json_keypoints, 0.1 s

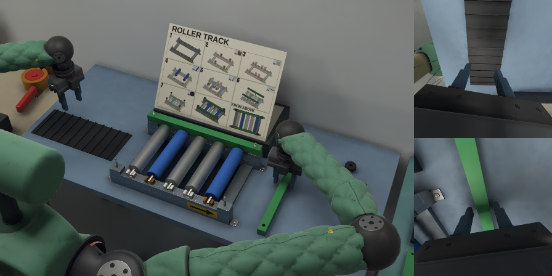R 739 -399 26, 0 -1 -100, 1 -100 1, 45. L 658 338 161, 0 0 -100, 98 -19 0, 51. Base. Camera -390 -682 1322, 65 32 -69, 43 -90 -1
{"right": {"points": [739.0, -398.5, 145.8, 739.0, -367.2, 25.6, 739.6, -431.7, 26.1]}, "left": {"points": [657.4, 338.0, 280.7, 692.5, 330.8, 160.8, 622.6, 344.6, 160.7]}, "base": [0.0, 0.0, 0.000]}

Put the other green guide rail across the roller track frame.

{"right": {"points": [739.6, -399.4, 146.5, 739.4, -384.5, 26.4, 739.7, -415.4, 26.5]}, "left": {"points": [657.4, 338.3, 280.7, 692.6, 330.8, 160.8, 622.6, 344.6, 160.6]}, "base": [0.0, 0.0, -0.001]}
